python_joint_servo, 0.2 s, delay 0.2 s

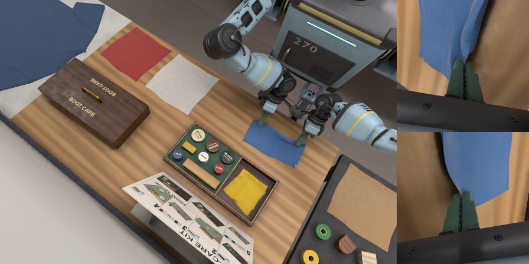R joints 110 8 -128 127 -138 76 40, 338 -36 24, 45 5 -89, 89 7 45, 2. L joints 102 29 -127 138 32 -86 37, 328 142 25, 46 5 -88, -88 -6 -47, 2. Torso joints 466. Base. Camera 926 -31 969, -37 -19 -91, -56 82 6
right.servo_j([1.919, 0.132, -2.230, 2.222, -2.406, 1.318, 0.706])
right.gripper.move(0.002)
left.servo_j([1.787, 0.512, -2.212, 2.414, 0.551, -1.498, 0.644])
left.gripper.move(0.002)
torso.move(0.466)
base.move(0.000, 0.000, 0.000)

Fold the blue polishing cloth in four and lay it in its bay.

right.servo_j([1.919, 0.135, -2.226, 2.222, -2.391, 1.311, 0.697])
right.gripper.move(0.000)
left.servo_j([1.783, 0.515, -2.211, 2.417, 0.552, -1.491, 0.643])
left.gripper.move(0.005)
